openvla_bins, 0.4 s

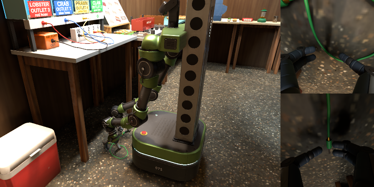R -147 341 1840, -1 78 62, -90 -28 34, 22, tips 0 -20 130, 12 20 130, -12 19 131. L -226 450 1612, -19 94 27, 90 27 -33, 55, tips 0 37 134, 12 -36 136, -12 -35 136. Base. Camera 1108, 1 -91 -42

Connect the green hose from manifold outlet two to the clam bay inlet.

124 141 135 128 132 129 45 128 128 128 128 128 128 128 128 128 128 128 128 128 128 128 113 128 128 128 128 128 128 128 128 128 128 128 128
